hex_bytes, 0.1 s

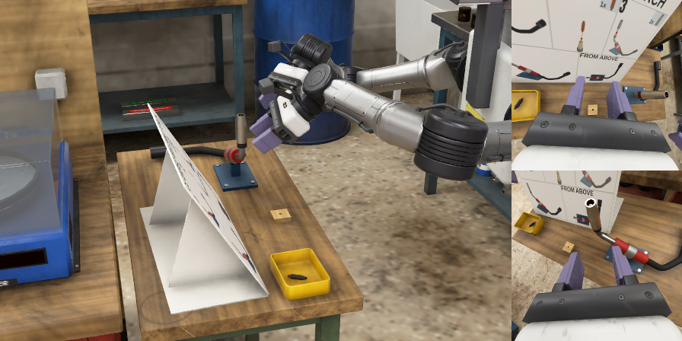R 35 619 1604, -58 56 -59, -71 0 71, 47. L 2 589 1335, -76 64 6, -10 -21 97, 38. Base. Camera 829, -1 45 90, 100 1 0

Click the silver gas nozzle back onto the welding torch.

done
